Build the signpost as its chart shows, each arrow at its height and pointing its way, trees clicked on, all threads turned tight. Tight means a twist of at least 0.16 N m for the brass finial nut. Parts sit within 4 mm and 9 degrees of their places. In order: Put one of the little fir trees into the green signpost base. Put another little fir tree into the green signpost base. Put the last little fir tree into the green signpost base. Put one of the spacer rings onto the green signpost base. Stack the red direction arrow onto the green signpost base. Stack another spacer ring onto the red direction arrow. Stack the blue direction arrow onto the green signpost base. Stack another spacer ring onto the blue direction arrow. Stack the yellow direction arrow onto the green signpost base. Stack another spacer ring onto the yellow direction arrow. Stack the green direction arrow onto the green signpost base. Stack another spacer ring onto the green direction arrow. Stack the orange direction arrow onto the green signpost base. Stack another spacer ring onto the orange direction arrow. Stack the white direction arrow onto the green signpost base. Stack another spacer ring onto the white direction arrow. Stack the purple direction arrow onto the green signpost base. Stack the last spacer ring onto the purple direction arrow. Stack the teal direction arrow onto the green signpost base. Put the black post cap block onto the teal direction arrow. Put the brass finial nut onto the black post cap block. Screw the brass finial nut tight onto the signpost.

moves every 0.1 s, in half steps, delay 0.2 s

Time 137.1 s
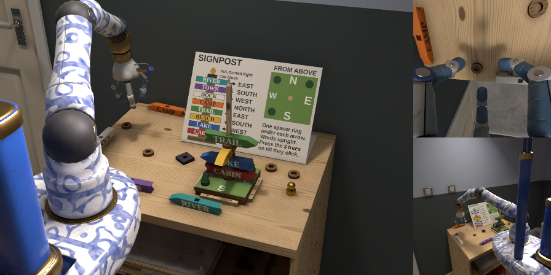C531 R432696642509599510427513433056t500463647i530518646m469518647e420602559

R476552551504452497500
R487546532504474497500
R495538513503490499500
R500522504
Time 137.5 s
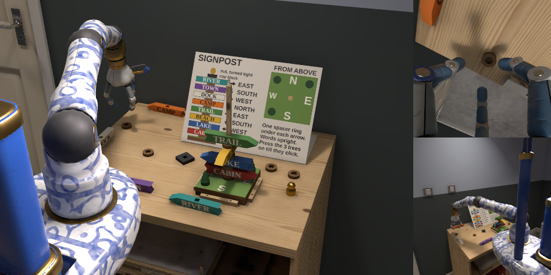C531 R425707655506599514462515409056t500463647i531518646m469518647e423622567

R502508501502500501500
hold
hold
R502512501
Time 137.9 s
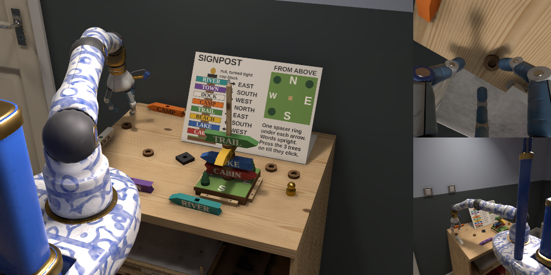C531 R425711656505599515464516408056t500463647i531518646m469518647e423627568

R502528501
R500540500
R500544500
R501544498
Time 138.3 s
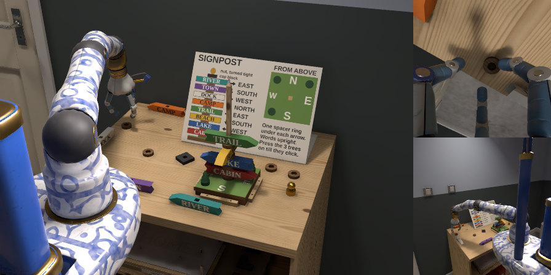C531 R425715656505599515464516408056t500463647i531518646m469518647e423630568

R502536501t500504500i498499500m502499500
R500522500t500509500i493496500m507496500
R500512500t500513500i490494500m510494500
R500506500t500503500i496497500m505497500
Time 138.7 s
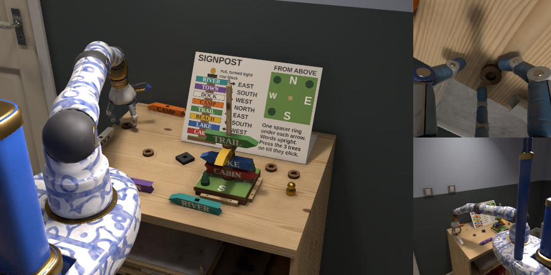C531 R425724656505599515464516408053t500466647i530517646m470518647e424637568

Rt500505498i495497498m506497498
Rt500507497i491495496m509495496
R500502500t500510497i489494496m511494496
Rt500506498
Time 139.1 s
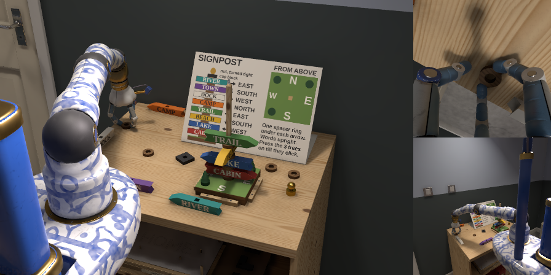C531 R425725656505599515464516408036t500475646i523513646m477513646e424638569

hold
hold
R500482500
R501462498500502500500
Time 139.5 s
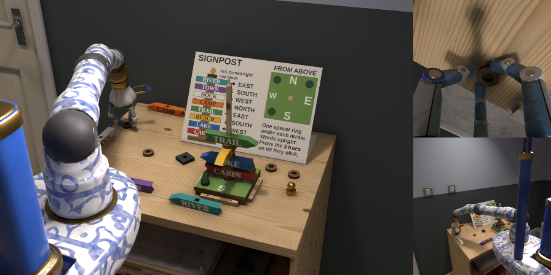C531 R425725656505599515464516408028t500482643i522509645m477509645e424638569

R509432489499510502500
R517408478498522503500
R530396464498542508500e498388476
R541396452497560510500
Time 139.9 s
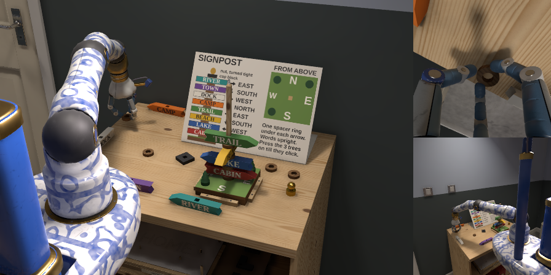C531 R427714654505599515458516410028t500482643i522509645m477509645e424630568

R549398445495568509500
R555402439494570510500
R556410437494568510500
R561412433493570508500
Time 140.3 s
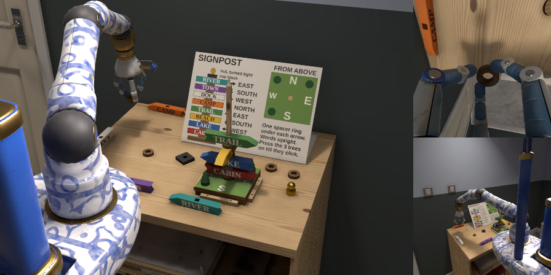C531 R435692644504599512423510437028t500482643i522509645m478509645e424605561

R564416431493570505500
R566420432493568505500
R570424429493570505500e510454462
R572428428491570504500e509460464
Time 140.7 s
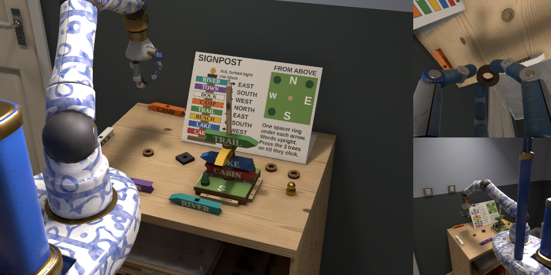C531 R448673629503600506401504484028t500482643i522509645m478509645e427588551

R572430426492568502500e512464466
R574434425492568502500e514468467
R575438423493570501500
R577440424491570500500
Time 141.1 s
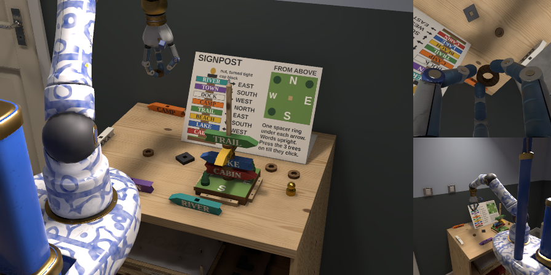C531 R464658613502600501406501535028t500482643i522509645m478509645e429577542

R578442422491570500500
R580442419492570498500
R580446419491568495500
R581448417491570495500
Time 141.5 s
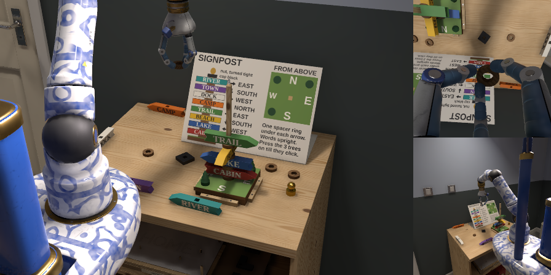C531 R481645597500600495437504577028t500482643i522509645m478509645e433571535

R580452419491570495500e521498496
R581456417491568495500e522504501
R575466423491556495500
R566476432493540496500
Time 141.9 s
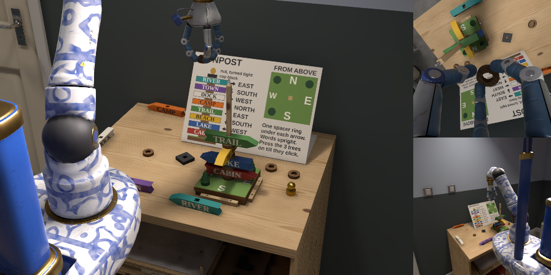C531 R498633578499599490484510598028t500482643i522509645m478509645e437569531

R549492450496522495500
R529504468
R513504485498502499500
hold
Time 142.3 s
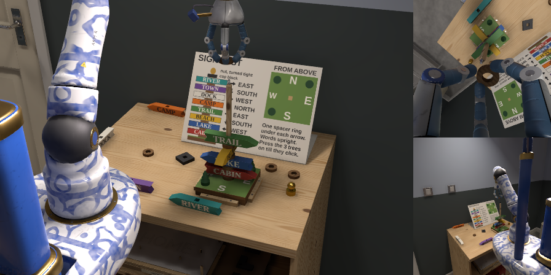C531 R511630565499599486510514599028t500482643i522509645m478509645e443569530

hold
hold
R500510496502500501500
R499520493504500500500
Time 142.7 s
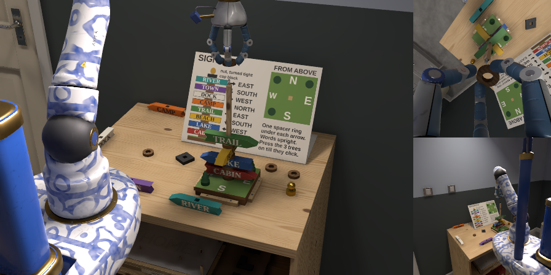C531 R512630564499599486511514598028t500482643i522509645m478509645e444570530

R500526491
R498532492503500499500
R498538495
R499538497
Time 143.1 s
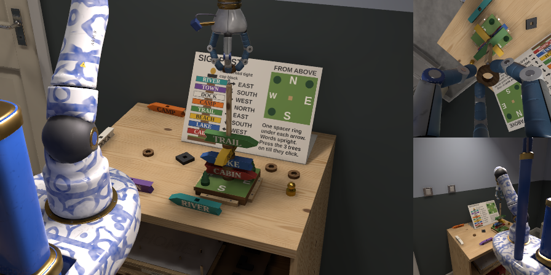C531 R512635562499599488511512599028t500482643i522509645m478509645e443569529

R500538500
R500538500503498499500
R501536498513498498500
R500536496520500497500
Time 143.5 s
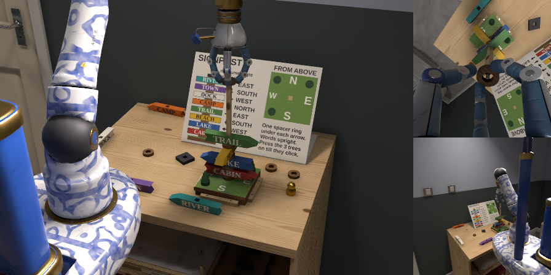C531 R512644562499599489511511599028t500482643i522509645m478509645e443569529

R498534495529500498500e491480467
R498534495534500496500
R498532495537500496500
R498530495537500496500
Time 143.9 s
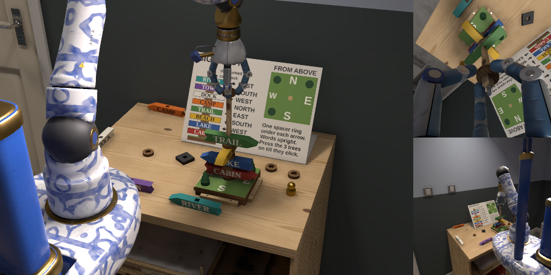C531 R512652562500600506510494599028t500482643i522509645m478508645e442566525

R500532496536500497500
R500540496534500496500
R500556496525500496500
R499574497517500498500
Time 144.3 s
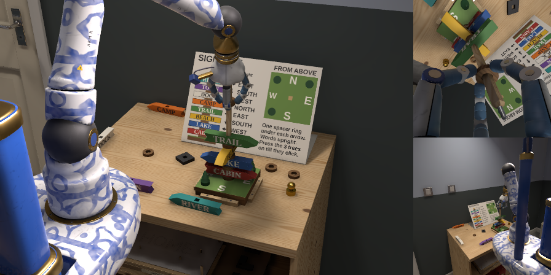C531 R512659562503594533510467594027t500482643i522508645m478508645e443562515

R500584500
R500584500m509499497
R500562500t500496501i494501498m505501498
R499538497t500490502i501504500m499505500
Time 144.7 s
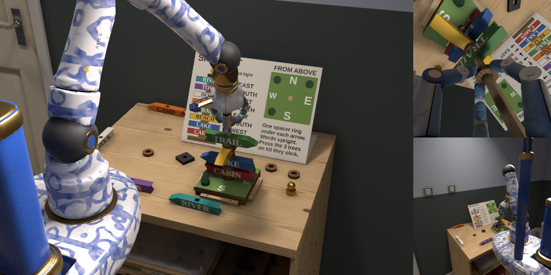C531 R512676562504590543510457590027t500482643i522508645m478508645e450564517

R499516497t500486503i506507501m494507501
R500506500t500489502i506507501m494508501
Ri506506501m494506501
Ri505505501
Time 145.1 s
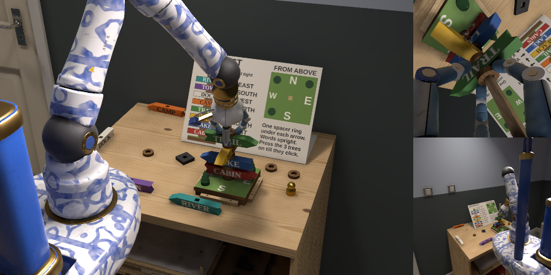C531 R512683561505590543510457590041t500471646i525513646m475513646e455567520

Ri504503501m498501501
Ri502501501m500499500
Ri500499500m501499500
Ri499498500
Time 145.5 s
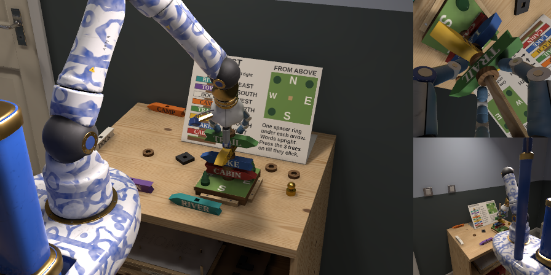C531 R512683561505590543510457590052t500467646i530518647m470518647e455568521

R499496497i498498500
R498488487e491494495
R492480473
R478476462
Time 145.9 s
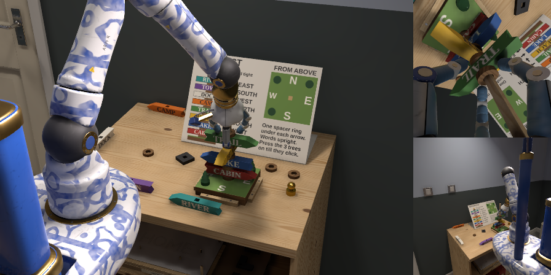C531 R512683561505590543510457590051t500467646i529517647m471517647e455567520

R462474458t500498500i502501500m499501500
R439480470493500501500
R420488492487500502500t500498500
R409496520485500503500
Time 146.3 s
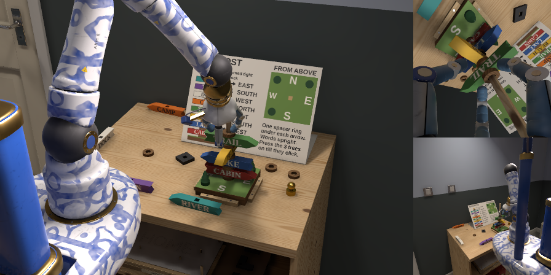C531 R506677553505590542510457590051t500466646i529517647m471517647e449562513

R404504540482500504500
R411512560480500503500
R421520575480498503500
R437528588482500504500e461528586
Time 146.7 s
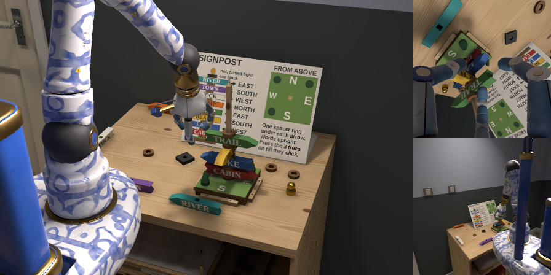C531 R486677558504595531511469594054t500465646i530518647m470518647e439558506

R456534595484500505500e463544603
R476540599483500502500
R493544602483500502500
R508546601485500503500
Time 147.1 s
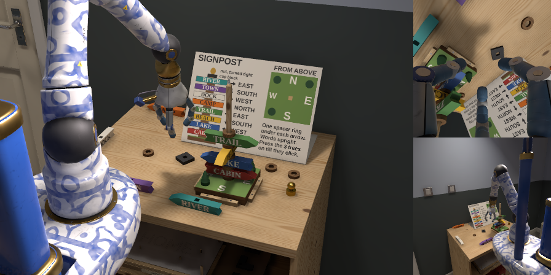C531 R473684577502599516511484598054t500465646i531518647m470518647e430564523

R518550599486500504500
R521550597489500503500
R520546591492500502500
R509534569
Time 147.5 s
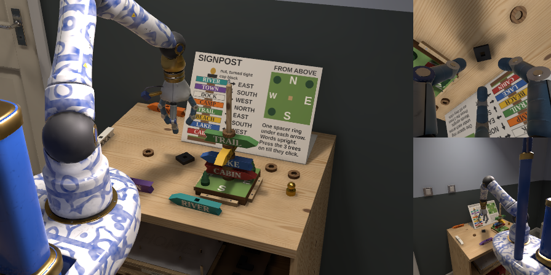C531 R475695598500600503511497599054t500465646i531518647m470518647e429582546

R502522542
R500508521
hold
hold
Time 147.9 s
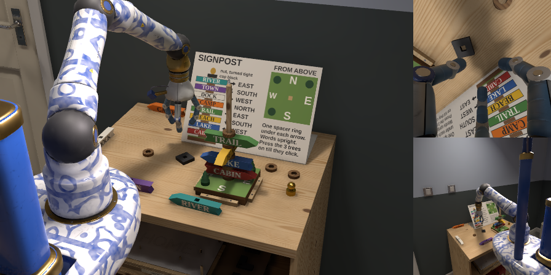C531 R476702611499600499511501599054t500465646i531518647m470518647e432596557

R503500499500500500500
hold
hold
R500498500
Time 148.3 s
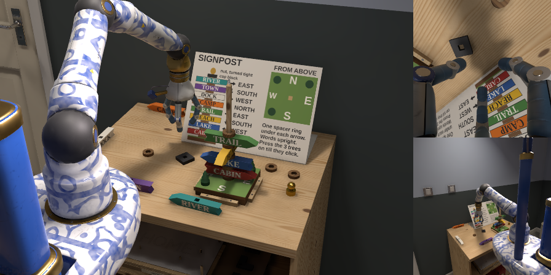C531 R476702612499600500511500599054t500465646i531518647m470518647e432597557

B500503499
B499510499
B499517500
B498524500
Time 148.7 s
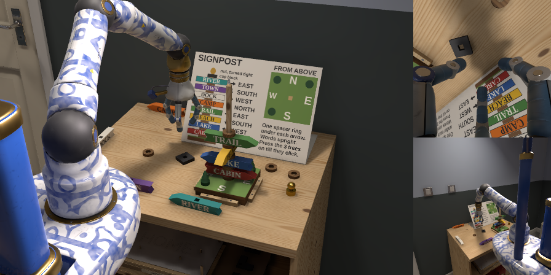C531 R476702612499600500511500599054t500465646i531518647m470518647e432597558

B497530500
B497535500
B497540500
B496545500
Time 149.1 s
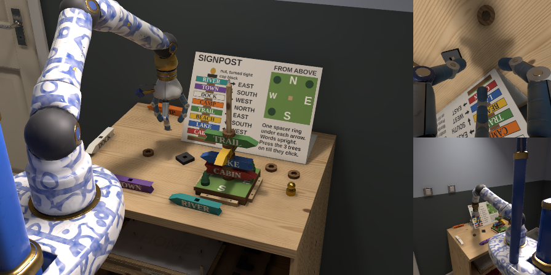C531 R464702615499600500511500599054t500465646i531518647m470518647e422597560

B496547500
B496549500
B496551500
B496550500
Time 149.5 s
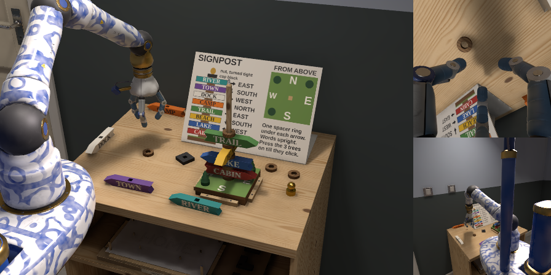C531 R445702621499600500511500599054t500465646i531518647m470518647e404597566

B496549499
B496547499
B497543500
B497538500
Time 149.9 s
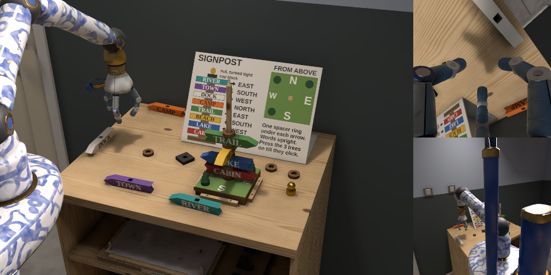C531 R424702627499600500511500599054t500465646i531518647m470518647e383597572

B497533500
B498529500
B498522500
B499515500
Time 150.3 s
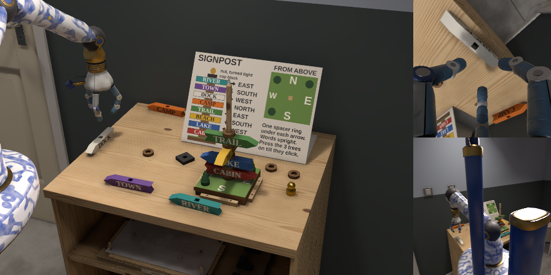C531 R409702631499600500511500599054t500465646i531518647m470518647e367597577

B499507500
B500503498
B500504492
B500509484
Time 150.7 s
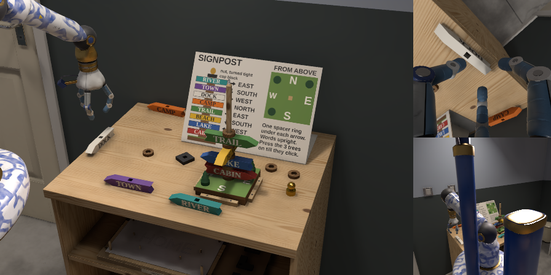C531 R403702633499600500511500599054t500465646i531518647m470518647e360597579

B500513476
B501517468
B501521460
B501525454
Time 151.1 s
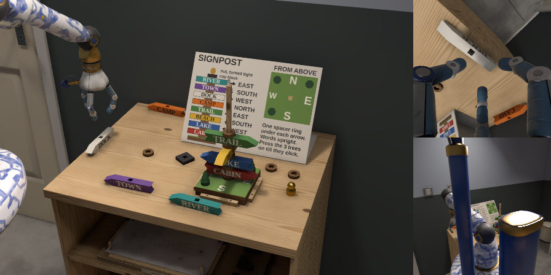C531 R407702631499600500517500599054t500465646i531518647m470518647e360597580

B501529447
B502532441
B502535436
B502538430
